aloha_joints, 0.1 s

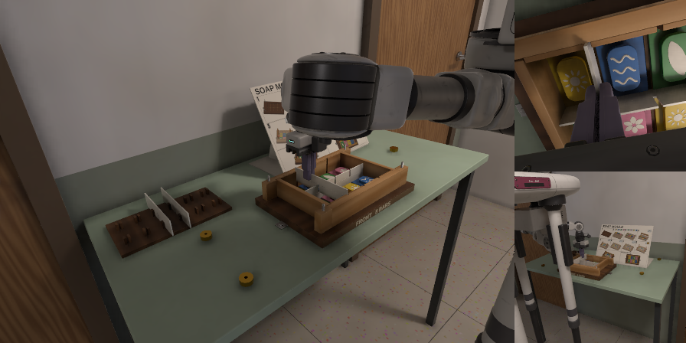R joints -83 100 94 132 85 80 -47, 579 106 79, 0 -1 -100, -2 -100 1, 2. Torso joints 638. Base. Camera 77 634 445, 73 -53 -44, -61 -79 -7
[-1.456, 1.751, 1.639, 2.310, 1.479, 1.394, -0.821, 0.02, 0.638, 0.000, 0.000, 0.000]

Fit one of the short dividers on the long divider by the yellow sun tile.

[-1.451, 1.744, 1.655, 2.306, 1.495, 1.387, -0.821, 0.00, 0.638, 0.000, 0.000, 0.000]
